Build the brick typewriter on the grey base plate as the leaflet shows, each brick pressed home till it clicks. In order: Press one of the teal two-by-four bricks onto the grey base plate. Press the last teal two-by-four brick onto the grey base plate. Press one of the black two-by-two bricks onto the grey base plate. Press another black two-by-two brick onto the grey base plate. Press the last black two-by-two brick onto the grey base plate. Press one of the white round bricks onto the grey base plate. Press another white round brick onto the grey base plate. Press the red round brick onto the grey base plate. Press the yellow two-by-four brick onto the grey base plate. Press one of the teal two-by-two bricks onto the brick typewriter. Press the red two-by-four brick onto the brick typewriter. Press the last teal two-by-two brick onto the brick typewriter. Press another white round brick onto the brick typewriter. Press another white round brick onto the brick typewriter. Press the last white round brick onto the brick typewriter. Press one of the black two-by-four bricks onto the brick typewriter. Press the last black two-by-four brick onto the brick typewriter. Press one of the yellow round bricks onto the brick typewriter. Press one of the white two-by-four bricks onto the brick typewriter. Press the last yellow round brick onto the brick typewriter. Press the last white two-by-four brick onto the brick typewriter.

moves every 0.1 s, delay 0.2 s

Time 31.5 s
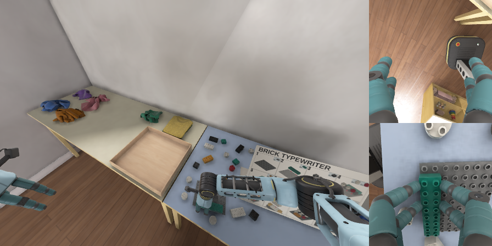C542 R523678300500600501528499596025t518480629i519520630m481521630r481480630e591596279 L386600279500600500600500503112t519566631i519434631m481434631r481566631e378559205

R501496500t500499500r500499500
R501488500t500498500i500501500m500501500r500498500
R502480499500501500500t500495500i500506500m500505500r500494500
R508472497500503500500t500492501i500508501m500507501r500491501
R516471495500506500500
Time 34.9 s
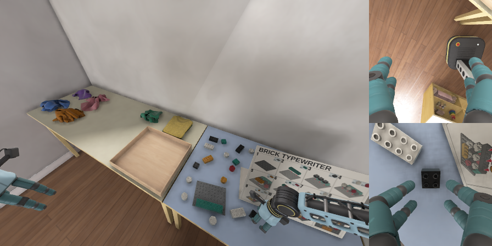C542 R585675284500600500574500567046t518469631i519531631m481531631r481469631e626567245 L386600279500600500600500503112t519566631i519434631m481434631r481566631e377559204

R501513499t500503500i500496500m500497500r500503500
R500508499t500509498i500485497m500485497r500515497
R500504499t500499501i500503501m500503501r500497501
hold
Rt500498501i500502501m500499501r500501501
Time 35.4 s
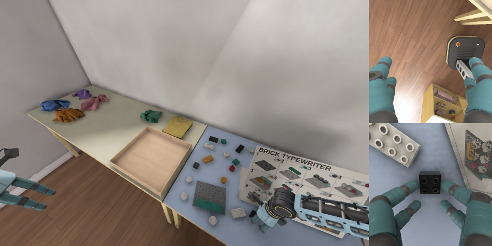C542 R585679284500600500574500568029t518476630i519521630m481520630r481480630e625570247 L386600279500600500600500503112t519566631i519434631m481434631r481566631e377559204

Rt500512496i500481494m500481494r500519494
Rt500525490i500463482m500463482r500537482
Rt500501500i500500501m500499500r500501500
Rt500510497i500484494m500495498r500506498
Rt500520493i500469485m500484492r500516492
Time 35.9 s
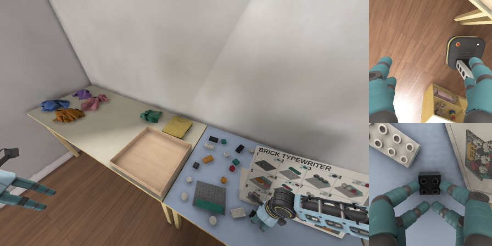C542 R585679284500600500574500568027t518477630i519521631m481508626r481492626e625570247 L386600279500600500600500503112t519566631i519434631m481434631r481566631e377559204

Rt500528487i500458474m500471480r500530480
Rt500529485i500457471m500472479r500528479
Rt500531484i500455469m500471478r500529477
hold
hold
